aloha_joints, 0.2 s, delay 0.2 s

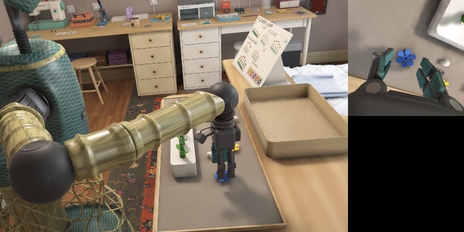R joints 115 60 67 107 102 85 -141, 710 -346 59, -1 0 -100, -9 100 0, 68. Torso joints 506. Base. Camera 616 -1110 673, -4 87 -49, 100 0 -9
[2.003, 1.040, 1.168, 1.860, 1.774, 1.490, -2.465, 0.61, 0.506, 0.000, 0.000, 0.000]

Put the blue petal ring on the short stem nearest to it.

[2.002, 1.042, 1.168, 1.862, 1.770, 1.485, -2.465, 0.61, 0.506, 0.000, 0.000, 0.000]
